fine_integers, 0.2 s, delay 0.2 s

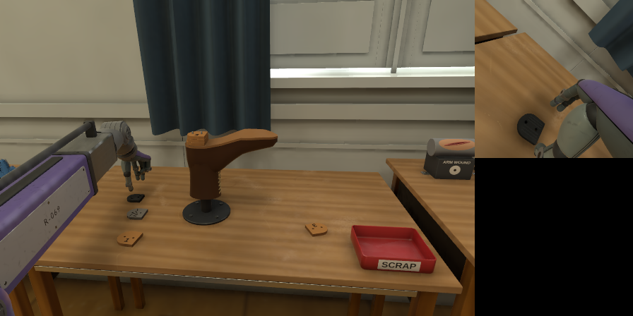R 754 136 68, 0 0 -100, 99 10 0, 64, tips 15 8 122, 23 87 123, 6 88 123, -8 32 78, -18 32 71. Camera -115 -392 513, 91 19 -36, 19 -98 -2
75387,13645,6824,-21050,-23315,-36,6425,1501,807,12168,2339,8699,12288,602,8764,12265,-847,3156,7844,-1829,3210,7064

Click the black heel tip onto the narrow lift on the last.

75696,15327,3807,-21047,-23326,-90,6469,1504,785,12165,2344,8703,12287,597,8768,12261,-847,3142,7800,-1807,3236,7124
